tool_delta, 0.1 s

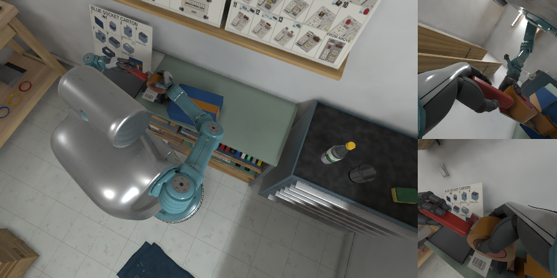R -290 1009 691, -81 54 22, 28 4 96, 48, tips 14 15 124, 21 77 125, 4 78 126. L -391 959 716, 87 48 -11, -46 87 15, 37, tips 15 -21 124, 21 -73 126, 4 -72 125. Base. Camera 2072, -1 94 34, 100 1 0

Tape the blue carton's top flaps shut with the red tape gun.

R501500499500500500485t504531493i500480496m500488497 L499501504489508498501t500500500i500499500m500500500 B500500500
